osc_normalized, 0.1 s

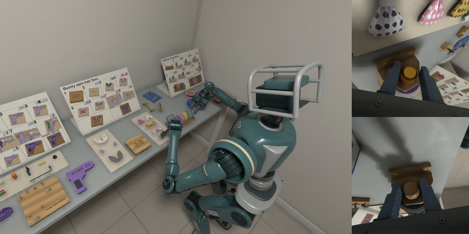R 514 -147 48, 5 59 -81, -100 -1 -7, 33. L 515 51 48, 55 -53 -65, 77 1 64, 33. Base. Camera -55 721 894, 47 -58 -67, -70 -70 11

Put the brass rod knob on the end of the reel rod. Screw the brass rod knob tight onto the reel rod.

[0.002, 0.000, -0.001, 0.009, -0.285, 0.002, 0.28, 0.002, 0.000, 0.000, 0.007, 0.218, -0.006, 0.27, 0.000, 0.000, 0.000]
